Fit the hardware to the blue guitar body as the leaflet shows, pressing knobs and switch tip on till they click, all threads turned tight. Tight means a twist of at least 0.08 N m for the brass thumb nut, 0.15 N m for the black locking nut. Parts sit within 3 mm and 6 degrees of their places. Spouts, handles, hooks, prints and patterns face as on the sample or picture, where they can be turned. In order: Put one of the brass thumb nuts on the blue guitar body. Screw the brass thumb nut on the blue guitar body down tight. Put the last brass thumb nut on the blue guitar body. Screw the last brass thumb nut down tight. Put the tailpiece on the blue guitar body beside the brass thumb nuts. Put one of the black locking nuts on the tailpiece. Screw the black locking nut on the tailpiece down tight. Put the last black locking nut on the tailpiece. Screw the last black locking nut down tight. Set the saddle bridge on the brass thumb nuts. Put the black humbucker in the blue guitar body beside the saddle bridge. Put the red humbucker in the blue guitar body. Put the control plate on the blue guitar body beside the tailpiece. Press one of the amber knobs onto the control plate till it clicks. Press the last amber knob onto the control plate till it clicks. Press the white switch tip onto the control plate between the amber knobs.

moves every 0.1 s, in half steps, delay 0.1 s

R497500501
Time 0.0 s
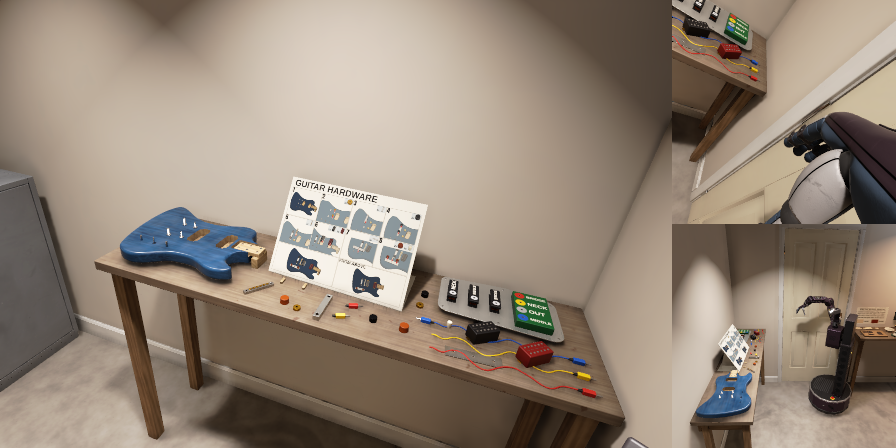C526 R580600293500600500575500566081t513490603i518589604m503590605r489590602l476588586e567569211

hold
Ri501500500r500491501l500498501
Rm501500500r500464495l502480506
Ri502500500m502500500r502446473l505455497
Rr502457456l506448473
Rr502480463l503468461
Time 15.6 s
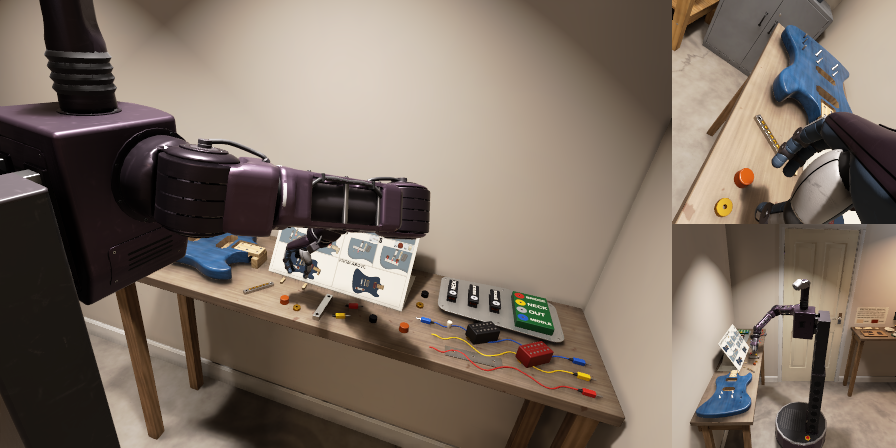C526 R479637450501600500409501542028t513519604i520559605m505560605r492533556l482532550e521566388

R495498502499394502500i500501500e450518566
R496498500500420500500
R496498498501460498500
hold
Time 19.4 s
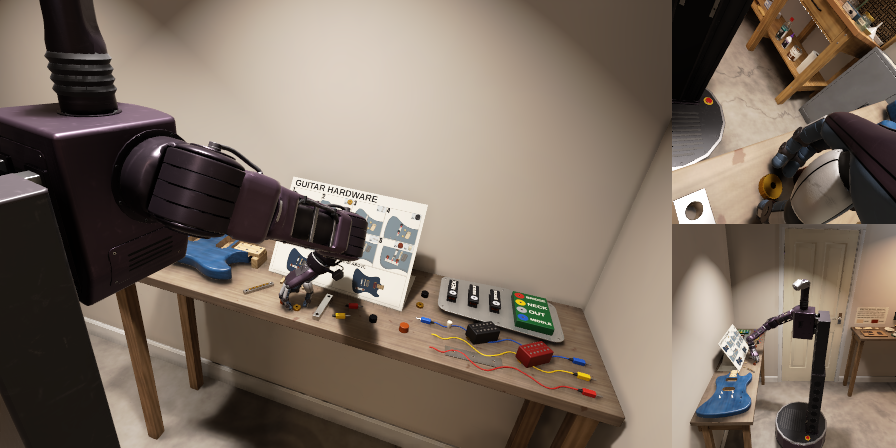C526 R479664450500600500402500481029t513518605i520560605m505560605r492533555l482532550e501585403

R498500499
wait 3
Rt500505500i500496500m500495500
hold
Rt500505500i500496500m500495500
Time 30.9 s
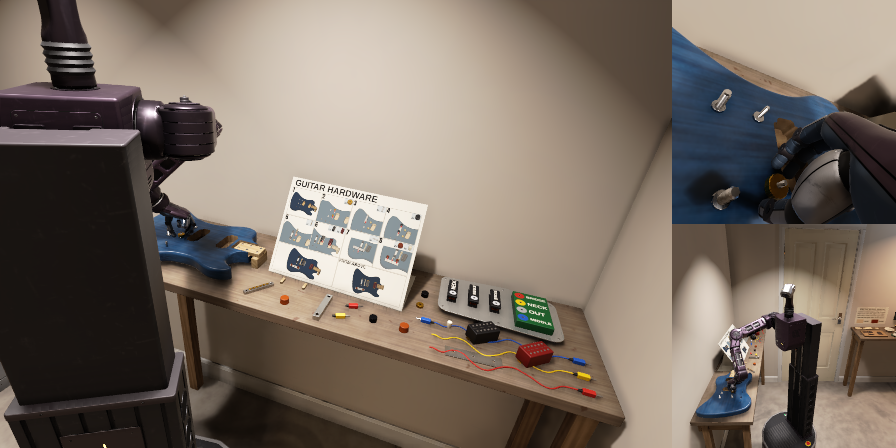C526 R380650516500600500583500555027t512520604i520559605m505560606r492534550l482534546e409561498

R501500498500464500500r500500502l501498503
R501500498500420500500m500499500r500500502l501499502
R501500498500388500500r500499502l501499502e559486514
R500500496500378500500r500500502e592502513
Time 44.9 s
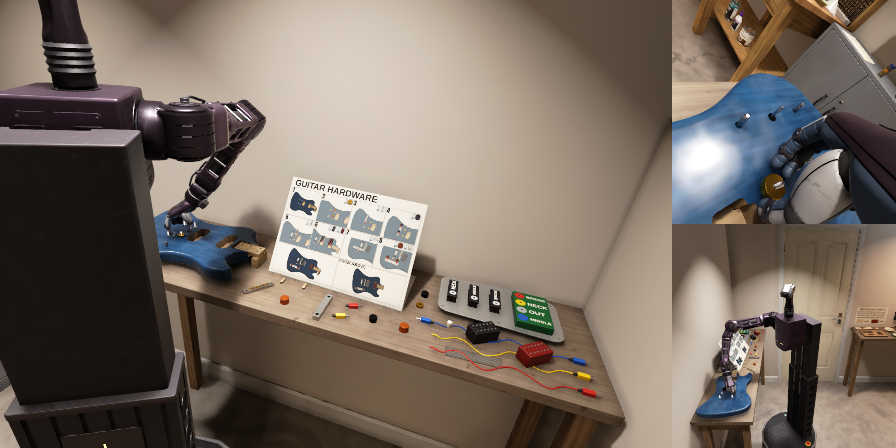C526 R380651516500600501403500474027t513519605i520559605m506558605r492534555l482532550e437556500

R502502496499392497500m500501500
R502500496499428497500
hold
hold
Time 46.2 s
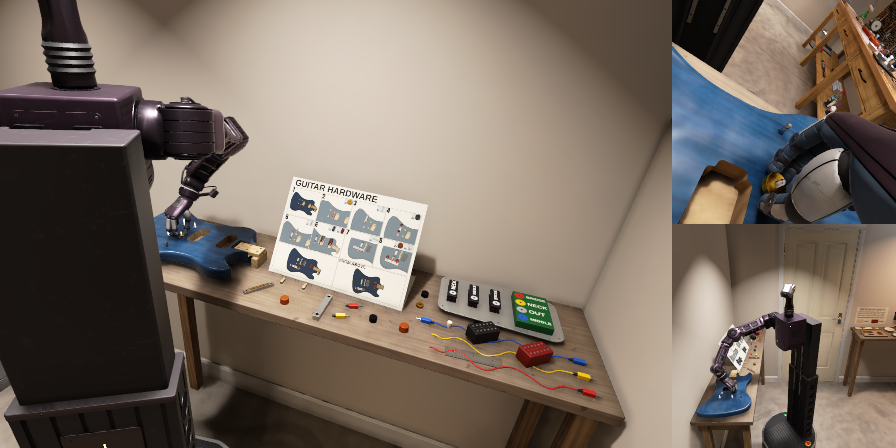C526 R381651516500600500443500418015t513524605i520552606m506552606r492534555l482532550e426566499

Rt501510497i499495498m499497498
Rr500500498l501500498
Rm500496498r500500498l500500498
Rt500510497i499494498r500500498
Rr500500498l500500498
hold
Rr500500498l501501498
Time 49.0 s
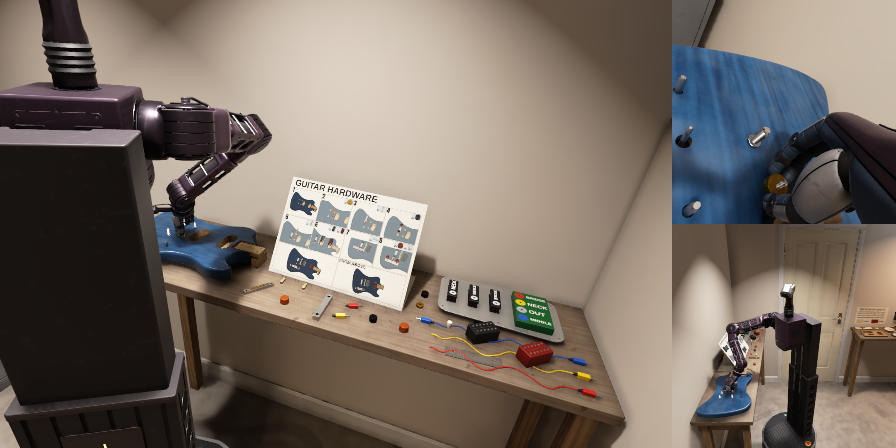C526 R381651516500600500479500598014t512525604i520550605m506552605r491536547l482535543e439568498

R496500498500616500500e395492508
R496500498502616501500e368458509
R498498499503616499500e369450501
R498498499501610498500t502509498i499495499m499495498e393468492
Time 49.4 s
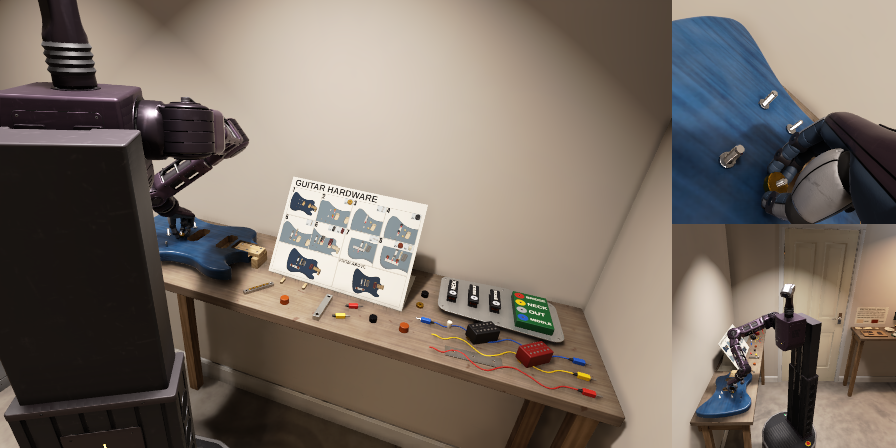C526 R381651516500600499545501589013t512526604i520551605m506553605r491536547l482535543e423566499

R496498498500574500500t501503499i500498499m500498499
R498498499500532500500t500499500i500501500m500501500
Rt500497500i500503500m500503500
Rt500495500i500505500m500505500
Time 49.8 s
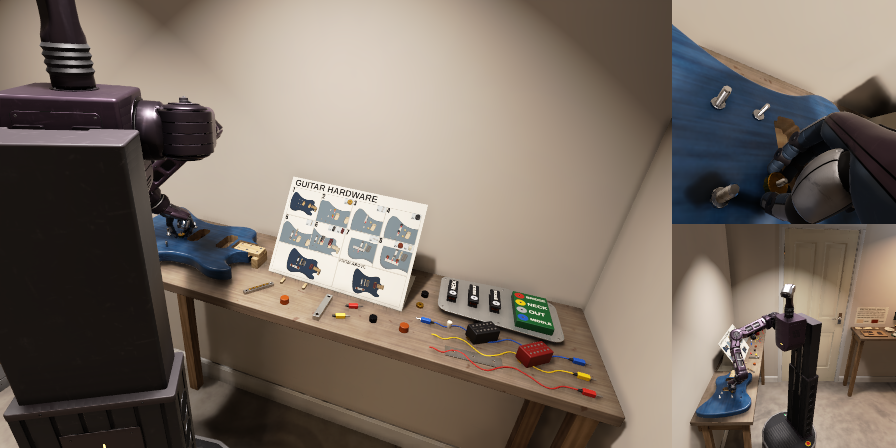C526 R381651516500600500584500555015t512525604i521552605m506554605r491536547l482535543e410562498

Rt500494500i500507500m500505500r500500503l500500502
Rt500497500r500499503l500499502
Ri499503500r500498506l501498505
R499500497500492500500r500499503l500499503e496492500
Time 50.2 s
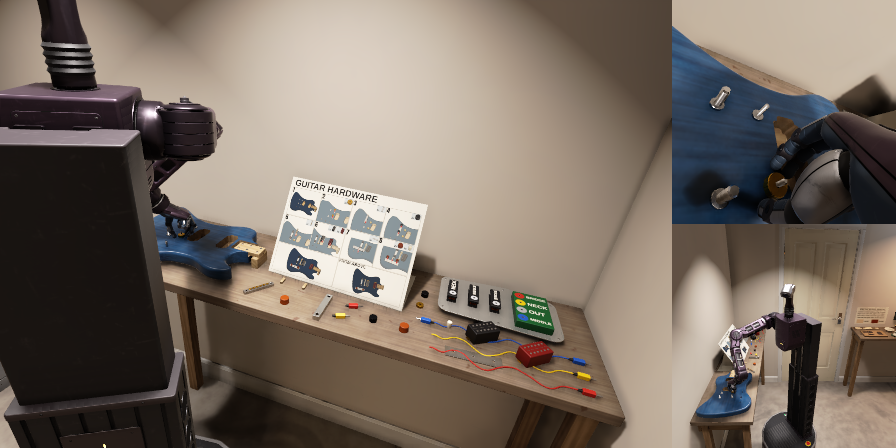C526 R380651516500600500584500555027t512519604i521559605m506559605r492535549l482534545e410562498

R499500497500456500500e502476505
R499498497500416500500r500500502l500500501e532474511
R500498496500392500500l500500501e570496514
R501498498500384500500l500500501e604516511
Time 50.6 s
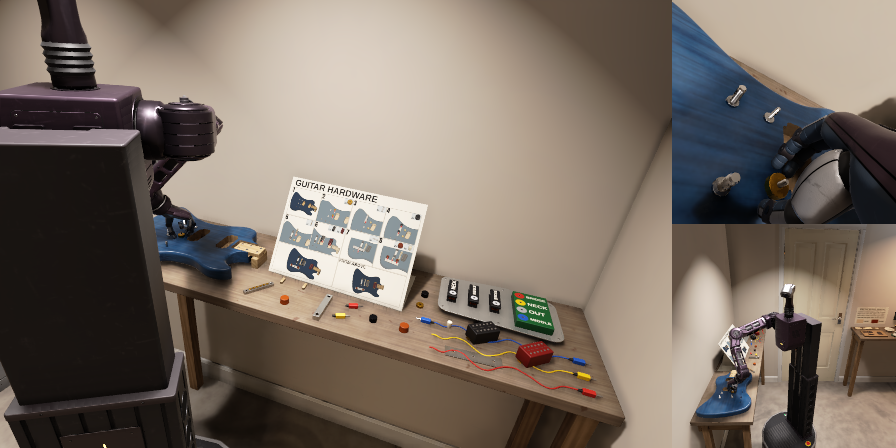C526 R380651516501600500566500575027t512519604i520559605m506559605r492534552l482533547e411559499

R501500498500384500500r500500502l500500501e615520505
R501500498500384500500l501500501e621520497
R499500497500384500500l501500501e618518489
R498498499500384500500
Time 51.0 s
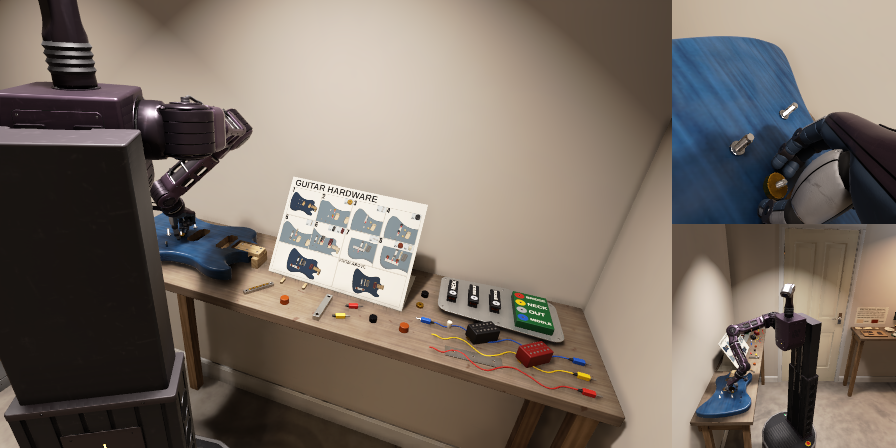C526 R380651516501600500494500600027t512519604i520559605m506559605r492534555l482533549e431562500

R498498499501384503500l500500501
R497498501499384502500
R498500499500384500500
R498498499500384500500
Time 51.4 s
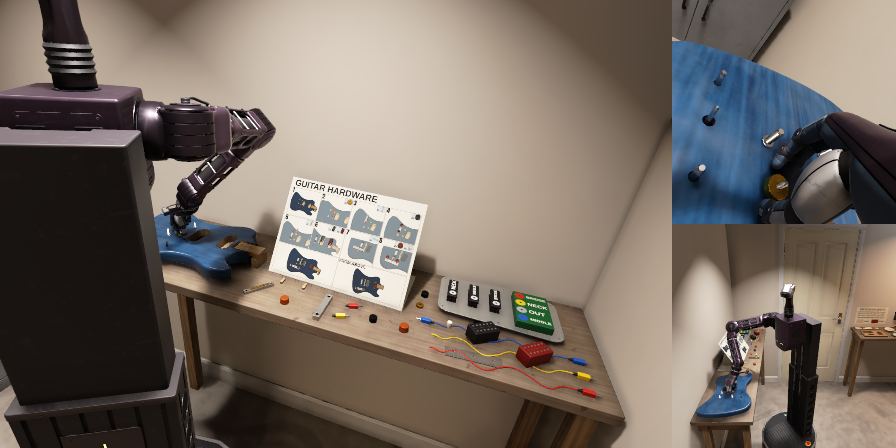C526 R380651516501600500419500559027t512519604i520559605m506559605r492534555l482533550e444557499

R498498499498386499500
R498498499498384499500e458500506
R497498497498384499500e465530500
R498500495498384499500e467556495
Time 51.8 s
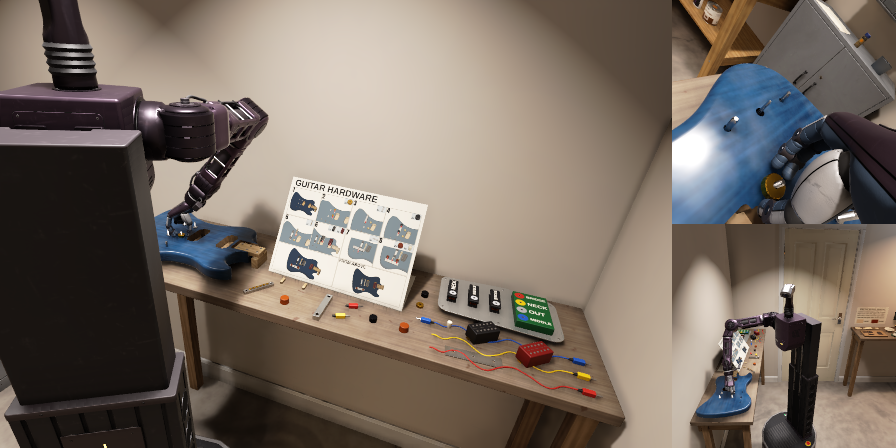C526 R380651516500600501401500484027t512519604i520559605m505558605r492534555l482533550e437556500

R501500498499386497500e456566490
R503500497499392497500
R502500496499428497500
hold
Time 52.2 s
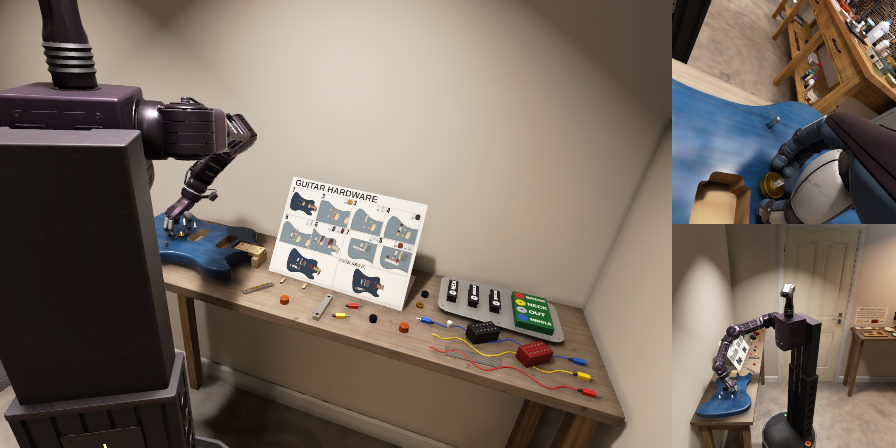C526 R381651516500600500438500422027t512519604i520559605m506559605r492534555l482533550e427566499

R498498495500494500500
Rt500505500i500495500m500495500
hold
Rt500505500i500495500m500495500
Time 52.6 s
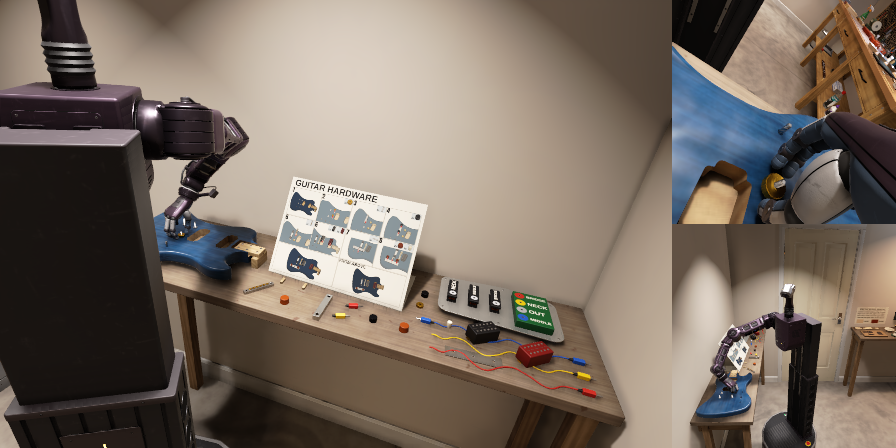C526 R381651516500600500443500418023t512522604i520557605m506557605r492534555l482533550e427566499

Rt500504500i500495500m500495500
Rt500499500i500495500m500495500
Ri500495500m500495500
Rt501503499i500498499m500499499
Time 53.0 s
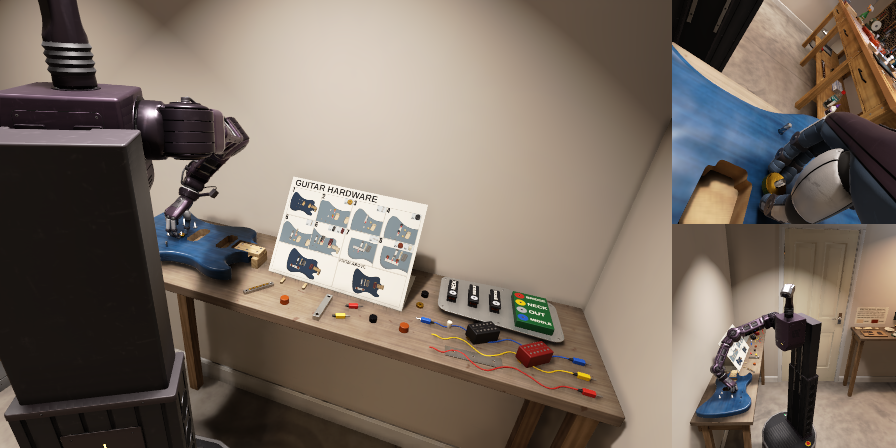C526 R380651516500600500443500418016t512523605i520552606m506552606r492534555l482533550e427566499

R498500499t501510498i500498499m500498499r500500499l500500499
Rt501514497i499496498m499497498r500500497l500500498
Rt501514496i499494498m499495498l501500498
R499498497500506500500i499493498m499494498l501500498
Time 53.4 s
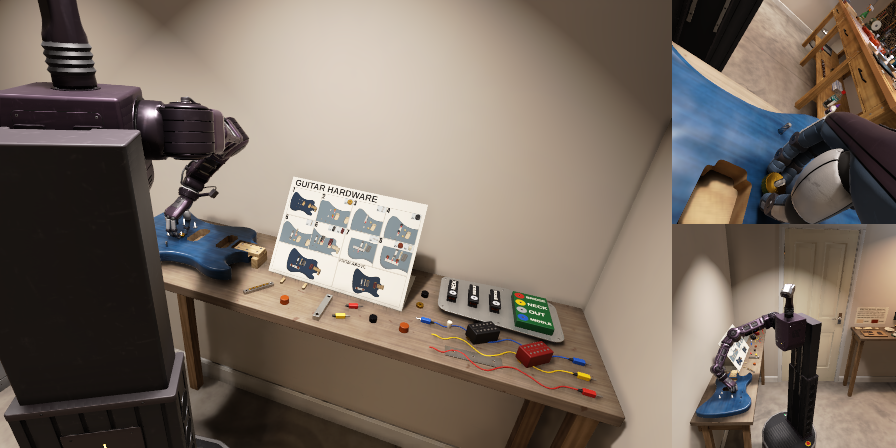C526 R380651516500600500443500418014t513525604i520552606m506551605r492534554l482533549e426567499

R497500497500544500500r500500498l501501498
R497500497500584500500r500500498
R499498497500610500500m500496498r500500498l500500498
R499498497502616501500
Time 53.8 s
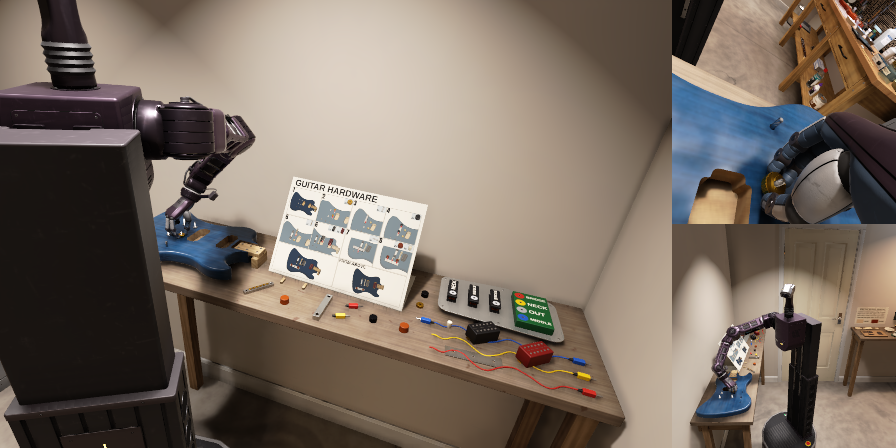C526 R380651516500600500418500443013t512525604i520551605m505550605r492534551l482534546e437563499

R497500497502616501500r500500498l500500498
R495498496499616502500
R494498498499616502500
R496498498502616501500t504513497r500501498l500501499e478476506
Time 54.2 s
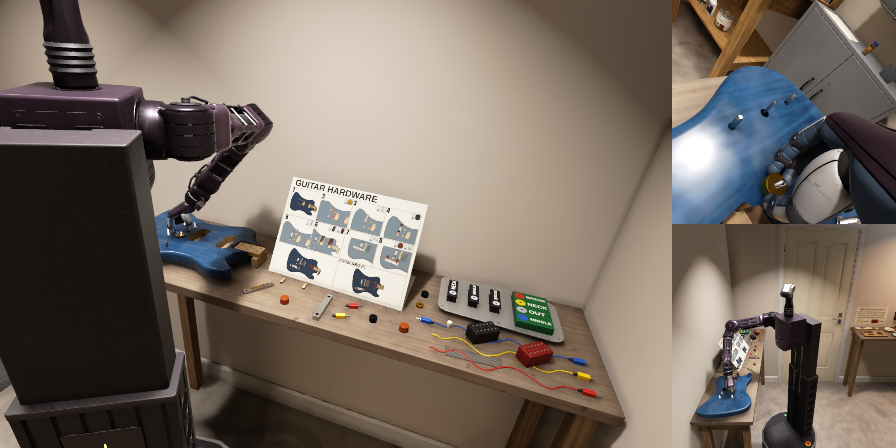C526 R380651516500600500400500509013t510525604i520550605m505550605r492534549l482534544e442556500

R496498498502616501500e494514500
R499500497501616498500t506514497i499496499l500501499e520560489
R496500498501616498500r500501499e523586482
R499500497499614497500t506514496
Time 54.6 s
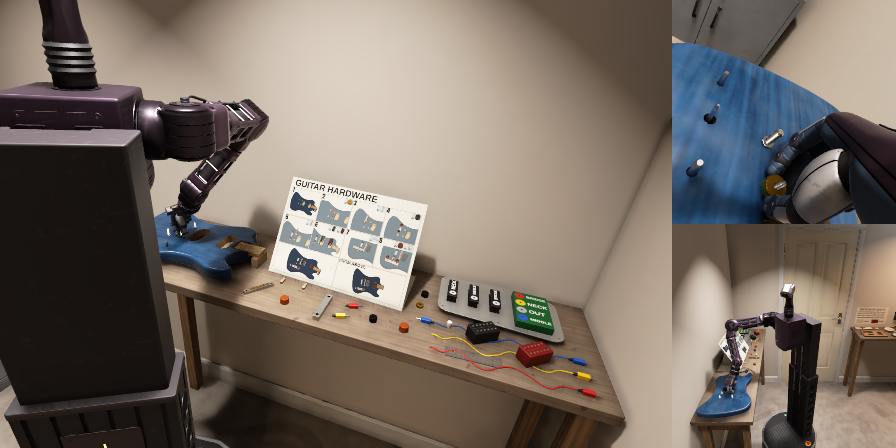C526 R380651516499600501436499577013t510524605i520550605m505550605r492535548l482535543e441557500

R497500497500614500500i499494498e461562490
R494500498500614500500e426532499
R494502498500616500500e390494508
R494500498501616498500e368460509
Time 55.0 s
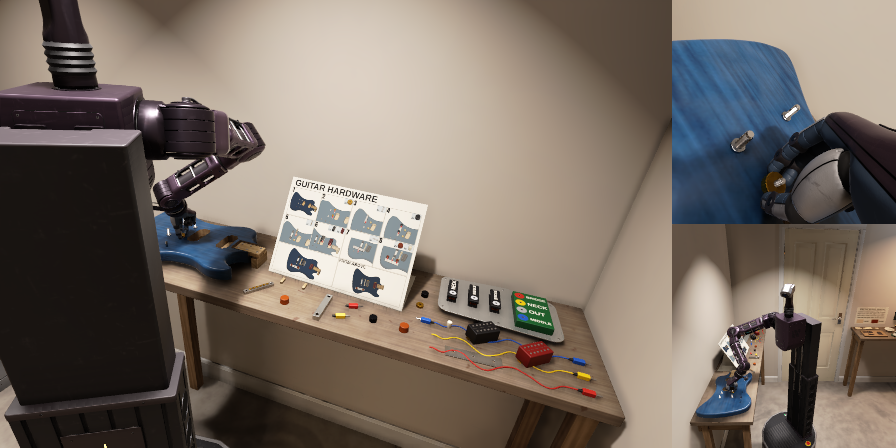C526 R381651516500600500507500600013t513525604i521551606m505550605r492536547l482535543e435569498

R496500500501618498500t502512497i498492497r499501500e369454501
R496498500501610498500t502509498i498494498m500496499e393468492
R494498500502574501500t501503499i500498499m500499499r500500499
R494500500502532501500t501499500i501502500m500501500r501499500e468496493
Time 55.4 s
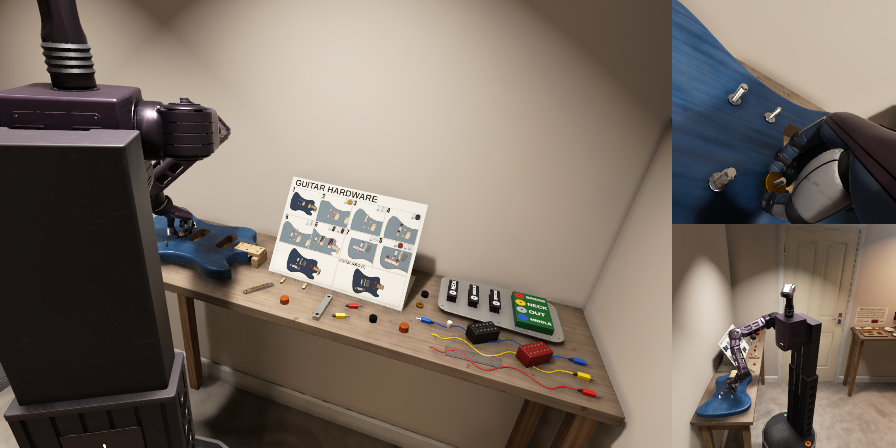C526 R381651516500600500575500566013t512525605i520551605m505550605r491536547l482535543e413562499

Rt501497500i501503500m500503500
Rt501495500i500505500m500505500
R496500498t501494500i499507500m500508500r500498502l500498502
Rt500497500i499505500m500506500r499499505l501498503
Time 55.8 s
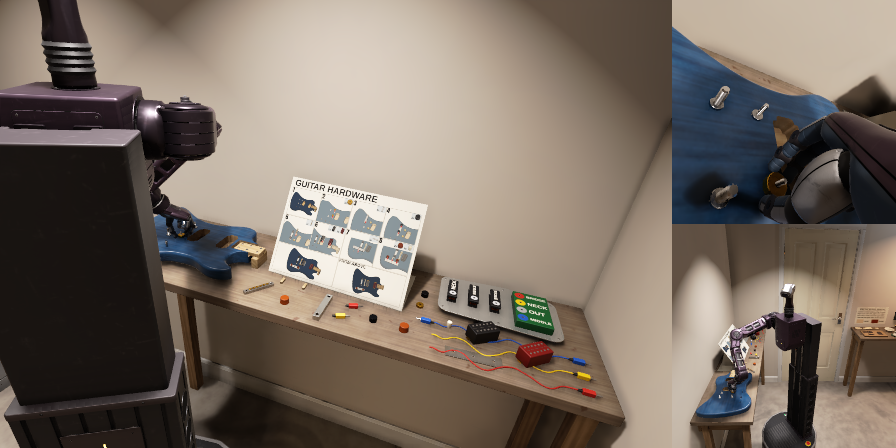C526 R380651516500600501584499555022t513521605i521556606m505555605r492535547l482535543e409561498

Rm500503500l500499504
Rr500500503l500500502
Rr500500502l500500501
Rr500500502l500500501
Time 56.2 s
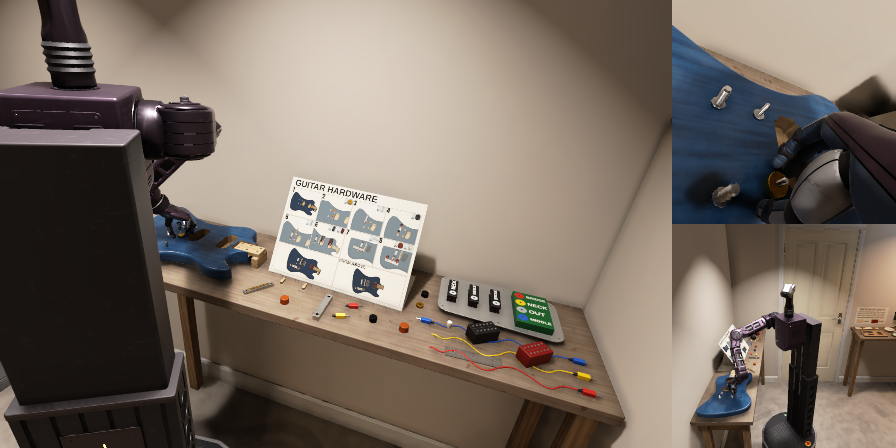C526 R380651516500600501583499555028t513519605i520560606m505559605r492534553l482533547e409561498

hold
Rr500500502l500500501
Rr500500502l500500501
Rl500500501
Rl500500501
R501498498
Rl501500501
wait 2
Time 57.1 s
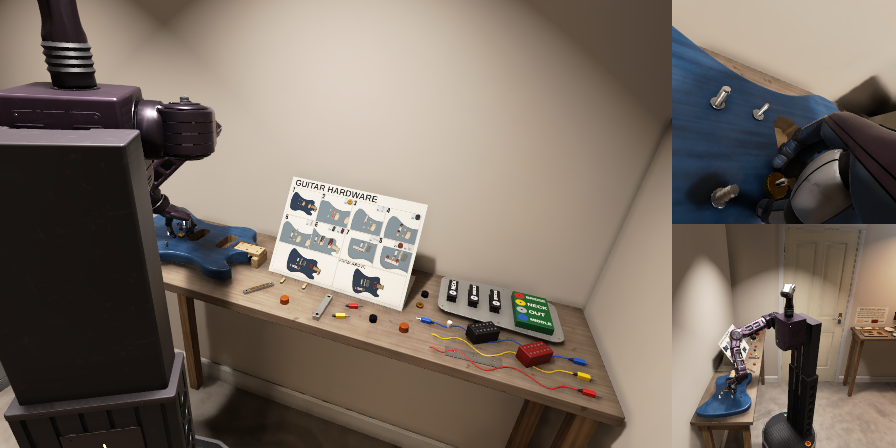C526 R381651516500600501583500555028t513519605i520560606m505559605r492534555l482533549e409561498

R500500500498460499500
R500500500498418499500
R502500496497392501500e570494514
R500500496497388501500e604518511
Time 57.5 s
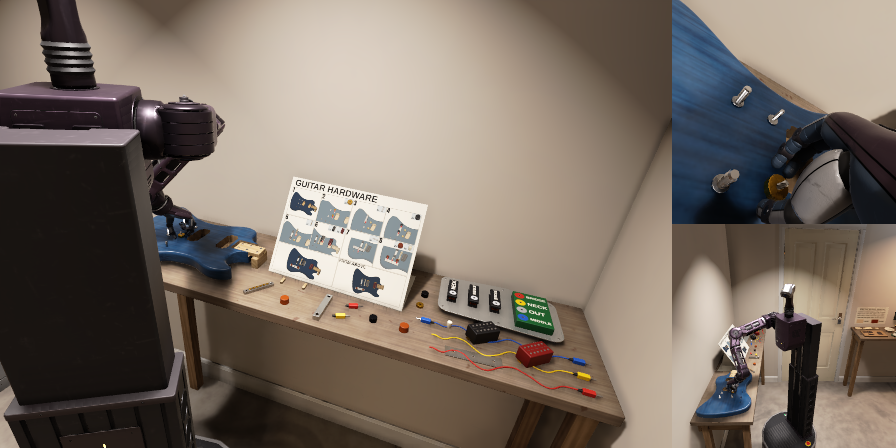C526 R381651516501600500560500580028t513519605i520560606m505559605r492534555l482533549e411559499

R499500497499390502500e606520506
R499500497501390503500e607516498
R499498497502388501500e605508492
R498500499502390501500
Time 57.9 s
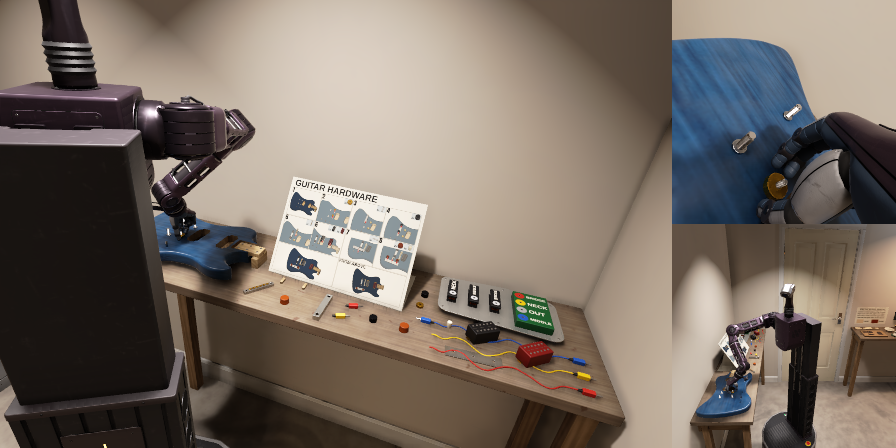C526 R381651516500600499480501598028t513519605i520560606m505559605r492534555l482533549e436562500

R498500499500388500500
R498500499499388502500e530462502
R498498499499390502500
R500498500499390502500
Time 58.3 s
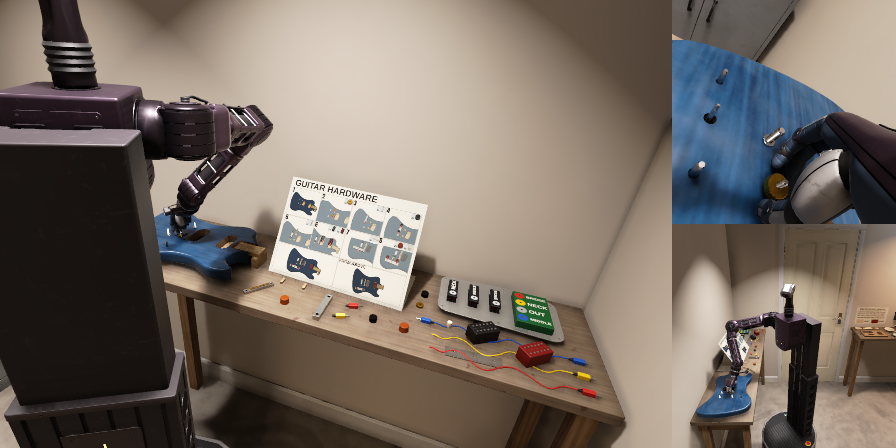C526 R380651516500600500419500558028t513519605i520560606m505559605r492534555l482533549e443556499

R500498500500388500500
R501500498500390500500
R497498497499390502500e473524502
R496500494497398501500m501501500e476540496
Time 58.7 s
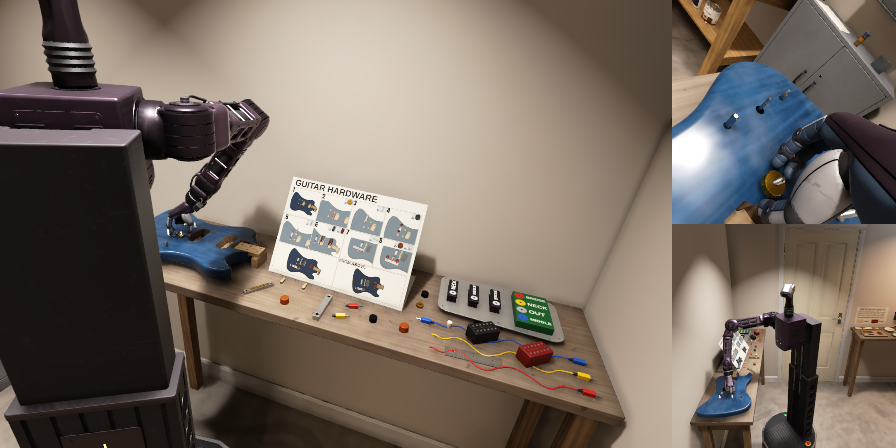C526 R381651516499600500401499487027t513519605i520560606m505558605r492534555l482533549e439556500

R500500496499432497500
R502500496499472497500e492520499
hold
Rt500505500i500494500m500496500
